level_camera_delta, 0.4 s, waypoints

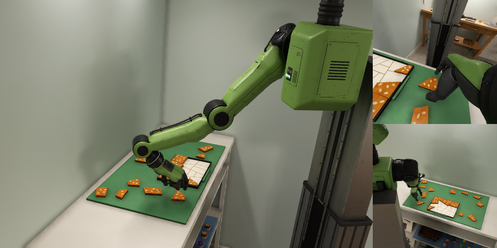R 8 701 1173, 10 93 36, 95 1 -31, 40, tips 15 9 125, 15 84 125, 6 43 74, -10 40 66. Base. Camera 1618, 3 36 93, 100 -7 0

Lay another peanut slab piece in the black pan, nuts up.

R510501494496494491501t500500500i500500500m500500500r500500500 B500500500
